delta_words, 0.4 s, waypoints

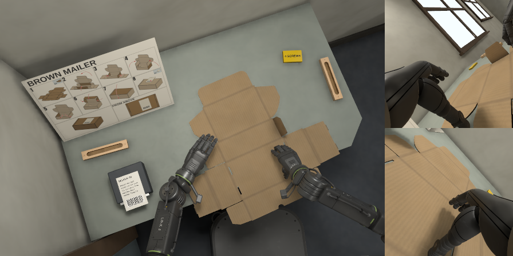R 313 1304 120, 0 100 0, -39 0 92, 81, tips 13 -11 103, 18 89 104, 4 89 105, -11 90 102, -24 88 86. L 60 1268 163, 37 74 56, -40 67 -62, 81, tips 13 11 103, 18 -89 104, 4 -90 105, -11 -90 102, -24 -88 86. Base. Camera 2092, 1 98 19, 100 -1 0

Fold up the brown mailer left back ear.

R left 4 down 26 near 1 tipaway 3 ccw 1 tipleft 1t500500500i500500500m500500501r500500500 L left 1 down 1 tipaway 0t500500500i500500500 B500500500
